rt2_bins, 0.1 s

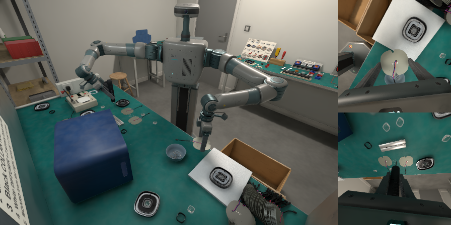R 342 -459 214, -38 42 -83, -75 -66 1, 33. L 558 238 161, 0 -1 -100, 98 21 0, 99. Base. Camera 1254 241 825, -79 -22 -57, -29 96 2

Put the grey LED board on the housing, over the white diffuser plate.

0 128 128 128 128 128 128 207 128 128 128 128 128 128 66 133 134 131
